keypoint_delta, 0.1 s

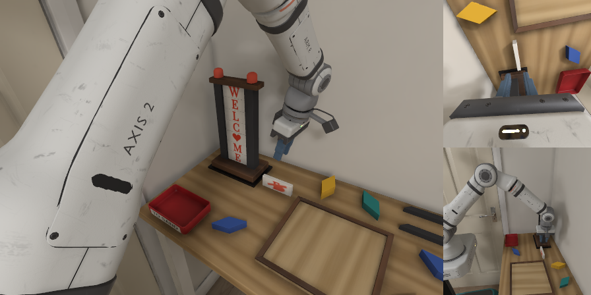R 131 390 561, -19 97 15, -67 -2 -74, 26. Base. Camera 526, -5 54 84, 100 8 0

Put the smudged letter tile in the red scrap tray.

R498544498493498505498500501 B500500500
